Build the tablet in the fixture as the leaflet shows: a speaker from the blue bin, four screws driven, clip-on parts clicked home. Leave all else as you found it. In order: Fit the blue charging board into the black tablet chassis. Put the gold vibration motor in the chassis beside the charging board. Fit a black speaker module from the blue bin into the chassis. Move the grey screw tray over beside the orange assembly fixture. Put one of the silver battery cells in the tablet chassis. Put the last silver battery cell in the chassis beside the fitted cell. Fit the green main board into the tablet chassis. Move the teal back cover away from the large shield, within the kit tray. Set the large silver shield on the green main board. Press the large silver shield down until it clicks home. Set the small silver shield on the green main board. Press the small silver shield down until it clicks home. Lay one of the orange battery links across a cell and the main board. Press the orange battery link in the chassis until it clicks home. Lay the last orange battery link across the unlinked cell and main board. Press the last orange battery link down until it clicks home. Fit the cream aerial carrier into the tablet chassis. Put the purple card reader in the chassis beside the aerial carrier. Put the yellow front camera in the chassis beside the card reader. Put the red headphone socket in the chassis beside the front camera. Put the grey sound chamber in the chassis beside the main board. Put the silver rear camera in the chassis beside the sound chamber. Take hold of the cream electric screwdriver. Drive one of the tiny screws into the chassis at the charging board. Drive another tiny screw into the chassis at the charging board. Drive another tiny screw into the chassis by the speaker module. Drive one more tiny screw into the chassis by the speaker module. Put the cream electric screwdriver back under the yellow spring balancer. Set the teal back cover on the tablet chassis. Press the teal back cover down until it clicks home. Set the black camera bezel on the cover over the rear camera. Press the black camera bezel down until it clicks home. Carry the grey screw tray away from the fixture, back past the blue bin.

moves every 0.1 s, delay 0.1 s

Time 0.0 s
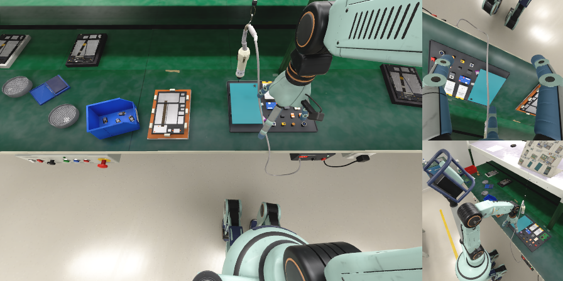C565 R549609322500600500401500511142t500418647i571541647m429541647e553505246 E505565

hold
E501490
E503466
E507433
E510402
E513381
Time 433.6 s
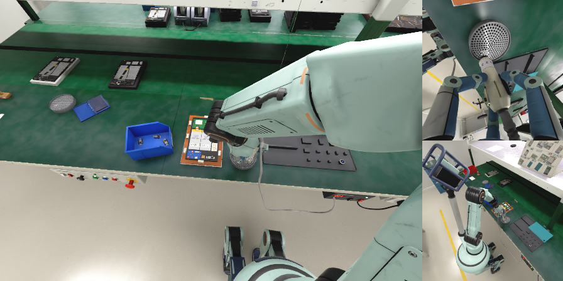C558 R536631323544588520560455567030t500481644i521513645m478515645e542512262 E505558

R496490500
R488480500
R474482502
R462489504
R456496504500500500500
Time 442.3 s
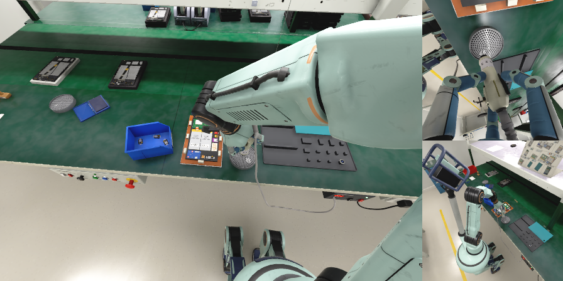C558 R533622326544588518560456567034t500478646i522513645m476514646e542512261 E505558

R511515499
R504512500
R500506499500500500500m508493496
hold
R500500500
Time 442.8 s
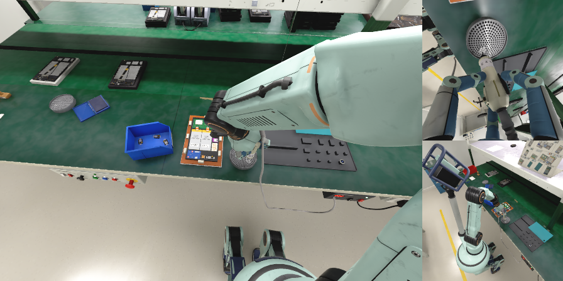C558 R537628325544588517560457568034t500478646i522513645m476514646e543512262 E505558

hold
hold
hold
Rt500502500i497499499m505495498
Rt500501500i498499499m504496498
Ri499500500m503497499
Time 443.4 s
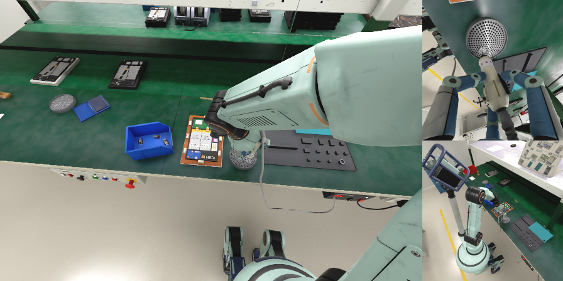C558 R537628325544588517560457568034t500478646i522513646m476514646e543512262 E505558

Rt499500500i499500500m502497499
hold
Ri498499499m502498499
Ri498499499
Rt500499500
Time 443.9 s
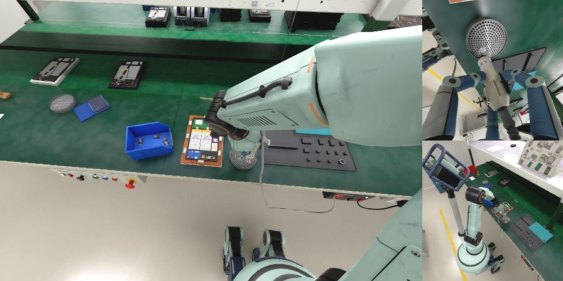C558 R537628325544588517560457568037t500477646i524515647m475514646e543512262 E505558

hold
hold
Ri498499499m501498499
Rt500509497i487492495m512492495
Rt500521490i472484484m527483484
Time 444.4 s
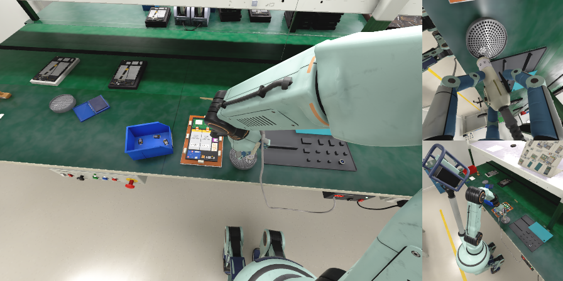C558 R537628325544588517560457567038t500476646i525515647m476514646e543512262 E505558

Rt500532481i461478470m539476470
Rt500532480i461478468m540475467
Rm539474467
hold
Rt500529482
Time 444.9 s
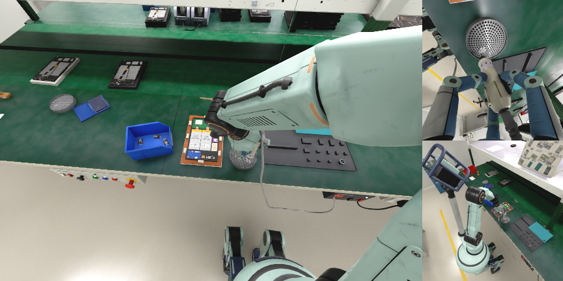C558 R537628325544588517560457567030t500481644i521512645m479515645e543512262 E505558

hold
hold
R499503499503500500500
R499505499506500501500
R499504499m538473466
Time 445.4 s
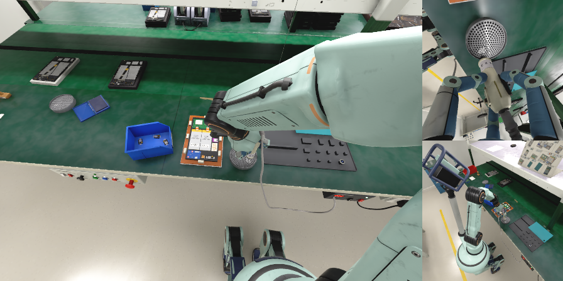C558 R537628325544588519560456567030t500481644i521513645m479515645e543512262 E505558

R500503499
R500504500501500500500
R500504500
R500503500
R500502500
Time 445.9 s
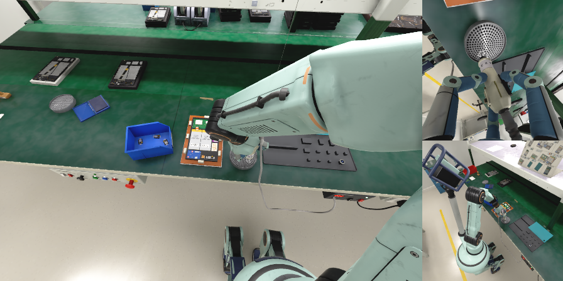C558 R537630325544587522560453565030t500481644i520513645m478514645e543512262 E505558

hold
hold
hold
R495489500t500529483i462478469m538472466
R488480500
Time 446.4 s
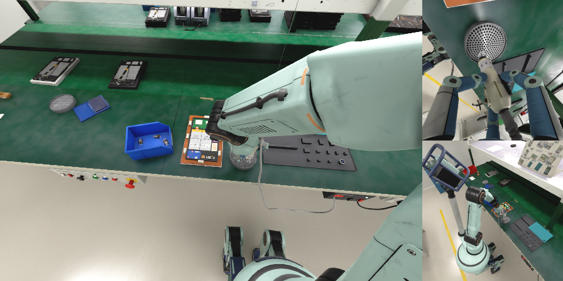C558 R537631325543587522560453565030t500481644i520513645m478514645e543513262 E505558

R474481501
R461489503
R454496504
R453499504
R453499503
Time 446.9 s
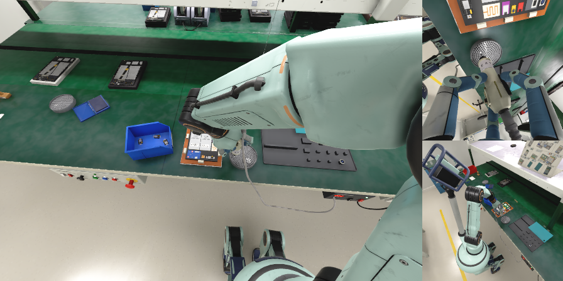C558 R521623327544587522560453565030t500481644i520513645m478514645e538513263 E505558

R455500503
R461502503
R471505502
R484508501
R494509500
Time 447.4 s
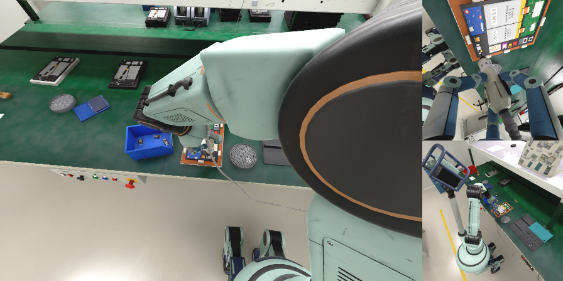C558 R499624329544587522560453565030t500481644i520513645m478514645e526519269 E505558

R498506500m539472465
hold
hold
hold
hold
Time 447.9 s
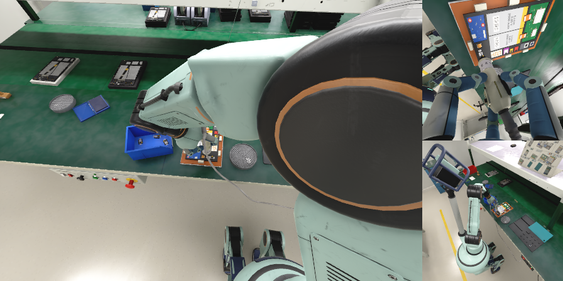C558 R498627329543587522560454565030t500481644i520513645m478514645e524521270 E505558

R500500500
hold
hold
R499501500
R499503500
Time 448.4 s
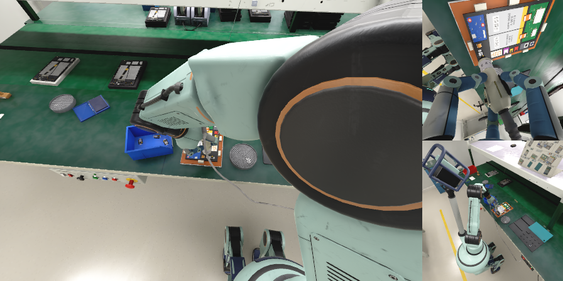C558 R498627329543587522560454565030t500481644i520513645m478514645e524521270 E505558

hold
R499501499
R499501499t499528484m539472464
hold
R500502500
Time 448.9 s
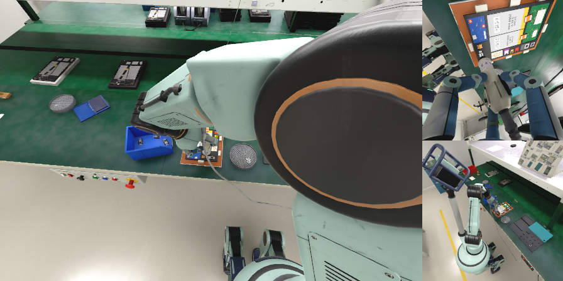C558 R497628329543587522560454565030t500481644i520513645m478513645e524521271 E505558

R500502500
hold
R500501500t499528484i465476470m540474463
R500502500t499525486i468476473m539475466
Rt499522490i471477478m536477471
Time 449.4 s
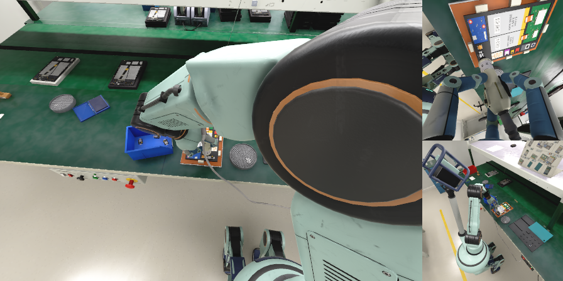C558 R497628329543587522560454565029t500481644i518515644m477512645e523521271 E505558

R500502500t499522489i471477477m536477470
R500503500t499525486i468475472m539476465
Rt499527485i466474470m541475463
R500504500t499527485
Rt499526486
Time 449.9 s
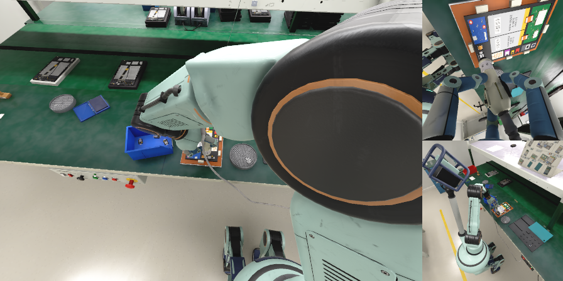C558 R497629329543587522560454565029t500482643i518515644m477512645e523521271 E505558

hold
hold
hold
Rt499525487i467473470m540476463
hold
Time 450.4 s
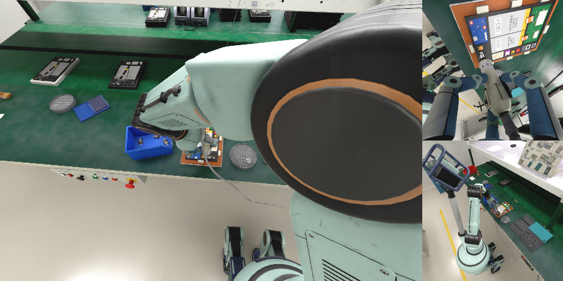C558 R497629329543588522560454565028t500482643i518515644m478512645e523521271 E505558

hold
hold
Rt499525487i467473470m540476463
Rt499525487
Rt499525487
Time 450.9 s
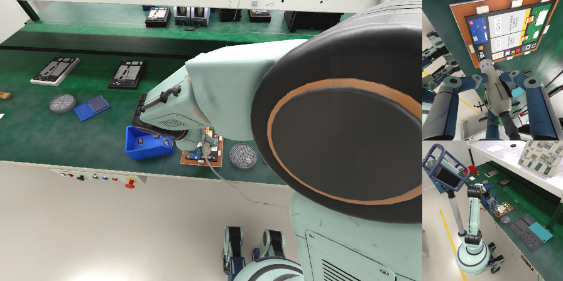C558 R497629329543588522560454565028t500482643i519513644m479513645e523521271 E505558

Rt499525487
Rt499524487
R501501500t499524488
R501499500t499524488
R500496500t499524488
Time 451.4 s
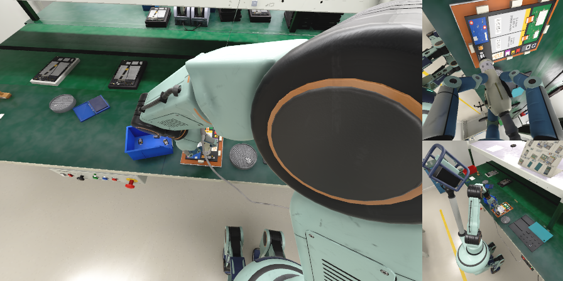C558 R497629329543588522560454565028t500482643i519513644m479513645e523521271 E505558

R500493500t499522489i468475473m538477466
R499491500t499517493i474478480m534479473
R499492500t499514495i476479483m531480476
R500495500t499515495
Rt499516494i476480482
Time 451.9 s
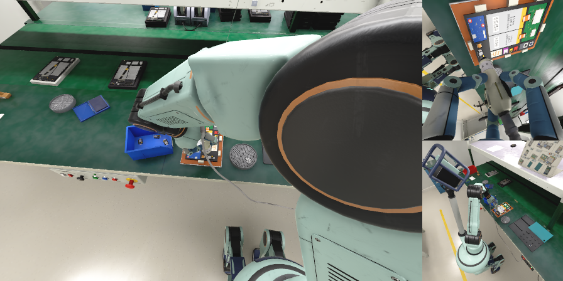C558 R497625329543587522560454565029t500481644i520512645m479513645e524520270 E505558

Rt499518492i474479480m533479473
Rt499518492
Rt499518492i473479479m534479472
Rt499518492
Rt499518492
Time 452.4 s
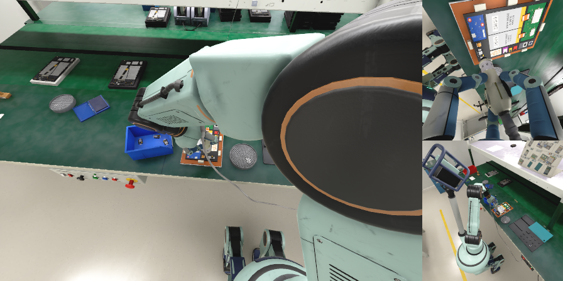C558 R497625329543587522560454565029t500482644i520512645m479513645e524520270 E505558

Rt498518492
Rt498518492
R498502499t498518493
R497505498t498518493
R498506498t498519492i471478478m535478470
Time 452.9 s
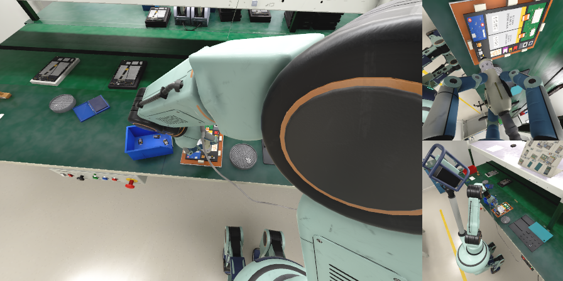C558 R497625329543587522560454565029t500482644i520512645m479513645e524520270 E505558

R499505499t498519491i471478477
R500503500t498519491
R500503500t498521490i469477475m537477467
Rt498524488i466476471m539475463
Rt498525487i465475469m540475461
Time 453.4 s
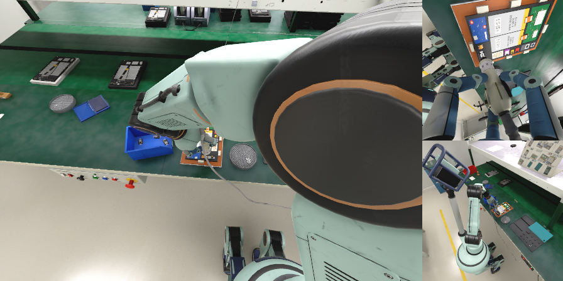C558 R497628329543587522560454565028t500482644i520512645m479513645e523521271 E505558

Rt498524488
Rt498523488m539475462
Rt498523488
Rt498523488
Rt498523488
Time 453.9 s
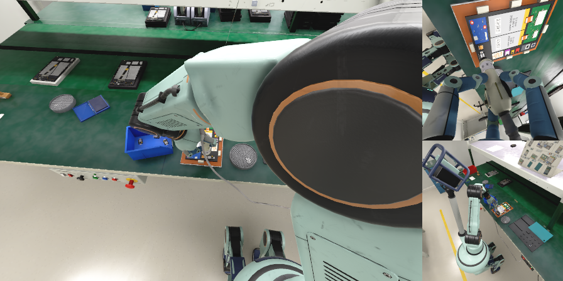C558 R497628329543587522560454565028t500482643i520512645m479513645e523521271 E505558

Rt498523489
Rt498523489m540475462
Rt498523489
Rt498523488
R499501500t498523488m539475462
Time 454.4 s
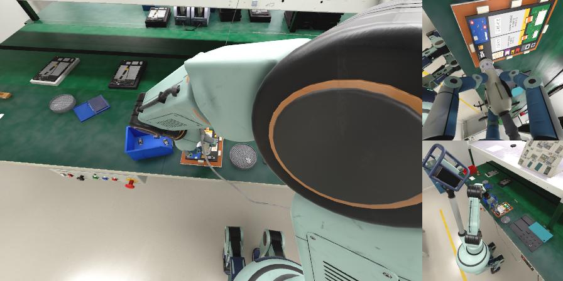C558 R497628329543587522560454565028t500482644i520512645m479513645e523521271 E505558

Rt498523489
R500501499t498523489
R500501499t498523489
R500501500t498523489
R499502500t498523489
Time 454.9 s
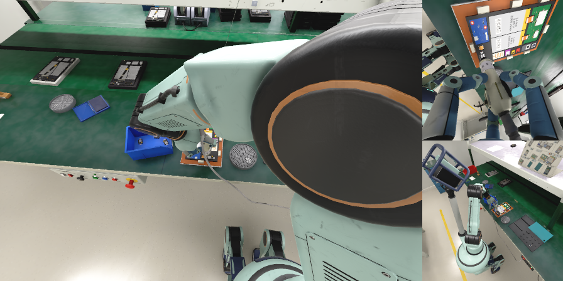C558 R497628329543587522560454565028t500482644i520512645m479513645e523521271 E505558

Rt498523489
R500501500t498523488i465476469m540475461
R500501500t498523488
Rt498523488
R500501499t498523489
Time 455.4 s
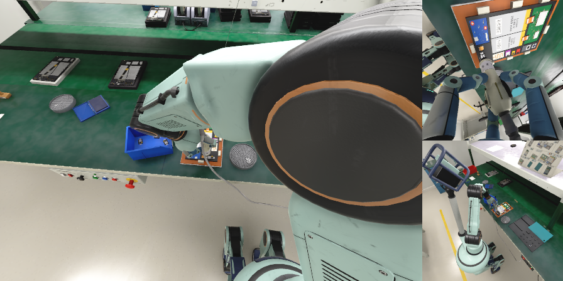C558 R497629329543587522560454565028t500482643i520513645m479513645e523521271 E505558

Rt498523489
Rt498523489
Rt498523489
Rt498523489m539475462
Rt498523489
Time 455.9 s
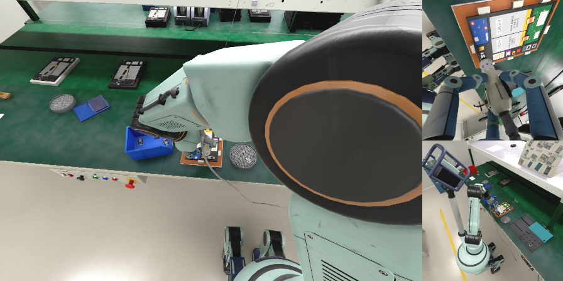C558 R497629328543587522560454565028t500482644i520513645m479513645e523521271 E505558

Rt498523489
Rt498523489m539475461
Rt498523489
R500501500t498523489
Rt498523489
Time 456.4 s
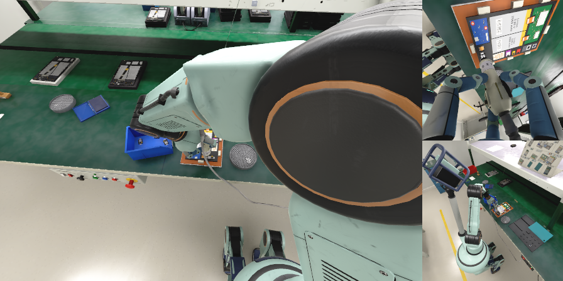C558 R497629328543587522560454565028t500482644i520513645m479513645e523521271 E505558

R500502500t498523489
Rt498523489
R499502500t498523489
Rt498523489
R500502500t498523489
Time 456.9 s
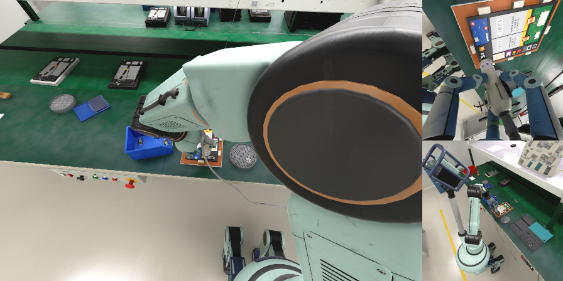C558 R497630329543587522560454565028t500482644i520513645m479513645e522522271 E505558

Rt498522489
R500502500t499522489m540474460
Rt499522489
Rt499522489
Rt499522489
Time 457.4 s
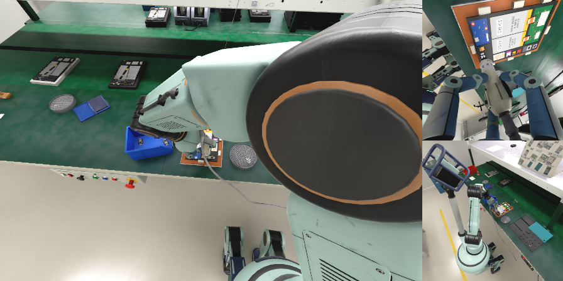C558 R496630329543587522560454565028t500483644i520513645m479513645e522522271 E505558

Rt499522489
Rt499522489m540475460
Rt499522489
Rt499522489
Rt499522489
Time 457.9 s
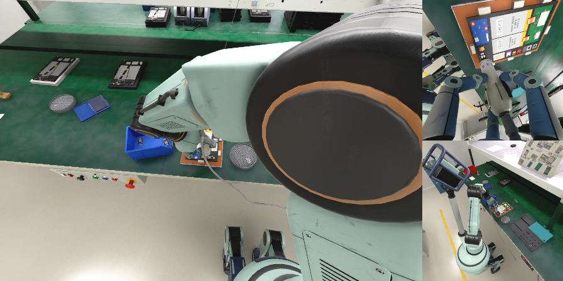C558 R496630329543587522560454565028t500483643i520513645m479513645e522522271 E505558

Rt499522489
Rt499522489
R500501500t499522489
R500499500t499522489
R500496500t499522489
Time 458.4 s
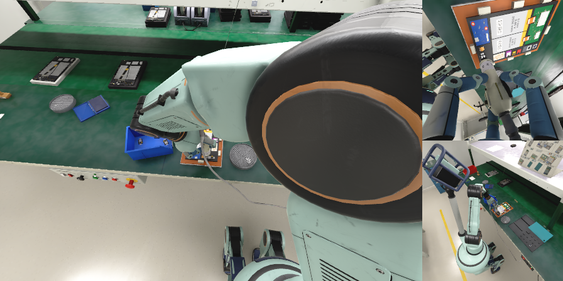C558 R497630329543587522560454565028t500483643i520513645m479513645e522522271 E505558

R500493500t499522489m539475461
R499491500t499522489
R499491500t499522489
Rt499522489
R500498500t499522489
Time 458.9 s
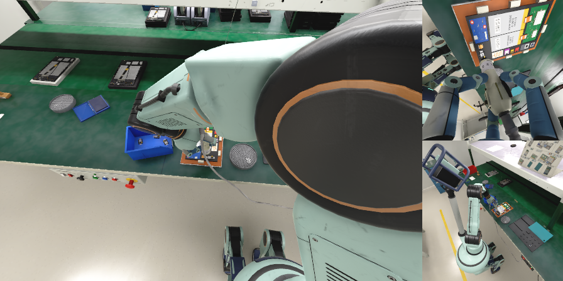C558 R497626329543587522560454565028t500482644i520513645m479513645e524521270 E505558

Rt499522489
Rt499522489
Rt499522489
Rt499522489
Rt499522489m540475460
Rt499522489
R501499499t499520491i467476472m538476464
R510494499500500500500t499515494i473479479m533478471
R521490500t499510497i478482485m527482480
R533492500500500500500t499506499i485485490m520486488
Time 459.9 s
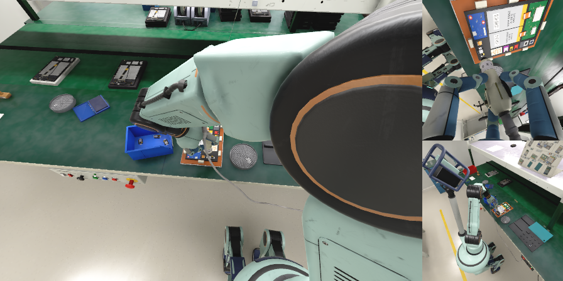C558 R500624328543588522560454565028t500482644i520513645m479513645e526519269 E505558

R541496500t499504499i488487492m516489491
R546498499499500500500t500503500i490489494m514490493
R547499499t500503500i491492495m512491494
R546499499t500502500i492493496m510492495
R544500499500500500500i493494497m509493495
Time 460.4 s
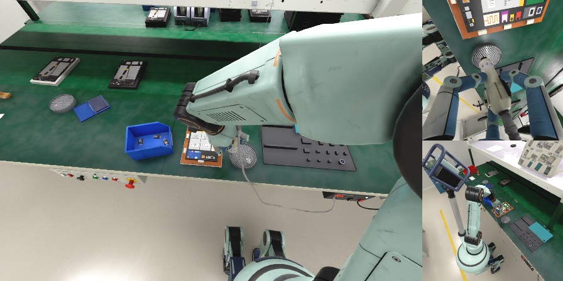C558 R522623328542588521561456566031t500480645i521512645m478514646e538513263 E505558

R536507499t500501500i494494497
R524513500i494495497m508493496
R512514500i495495497
R504512500m507494496
R500507500
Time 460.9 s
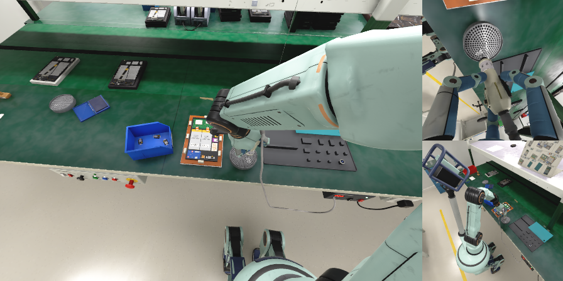C558 R537627327541589521561456566032t500480645i521512645m477514646e544512260 E505558

Ri495496498
Rt500501500
hold
hold
hold
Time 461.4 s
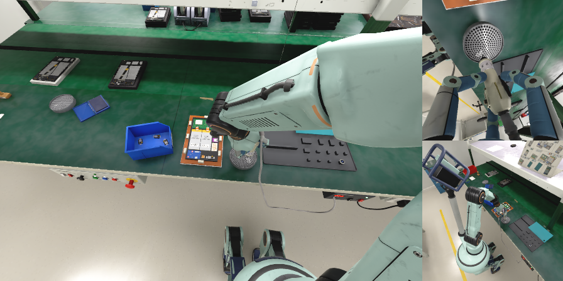C558 R537628327542588521561456566032t500479645i521513645m477514646e543512262 E505558

Rt500500501i497497499m505496498
Ri499498499m503497498
R500500500500500500500t500499501i500499500m502497499
Ri500499500m502498499
Ri500499500m502498499
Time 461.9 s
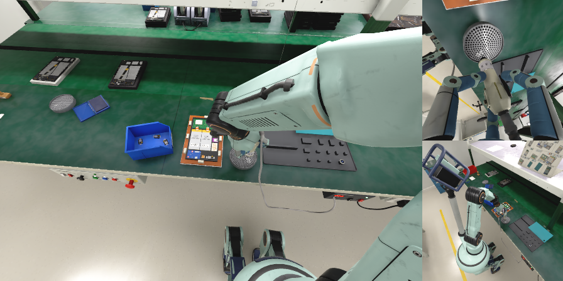C558 R537628327542589521561456566035t500478646i523513645m476514646e543512262 E505558

hold
Rt500499500m501499499
Ri499499500
hold
Ri499499500
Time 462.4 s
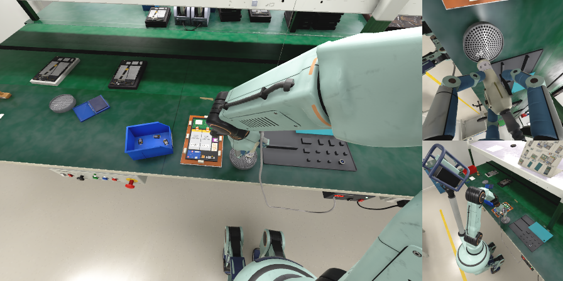C558 R537628327542589521561456566037t500476646i524514646m476514646e543512262 E505558

hold
Rt500504499i495497498m505496498
Rt500515494i480488491m519488491
Rt500527485i467481478m533480478
Rt500533479i462478469m539476467
